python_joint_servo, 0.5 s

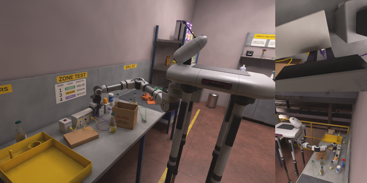R joints 29 100 -101 85 -83 76 -121, 827 128 917, 9 2 -100, -8 -100 -3, 26. Torso joints 659. Base. Camera -13 1025 1562, 43 -85 -32, -88 -48 9
arm.servo_j([0.509, 1.742, -1.761, 1.478, -1.442, 1.326, -2.108])
arm.gripper.move(0.026)
torso.move(0.659)
base.move(0.000, 0.000, 0.000)

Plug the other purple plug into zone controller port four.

arm.servo_j([0.548, 1.780, -1.807, 1.656, -1.601, 1.225, -1.960])
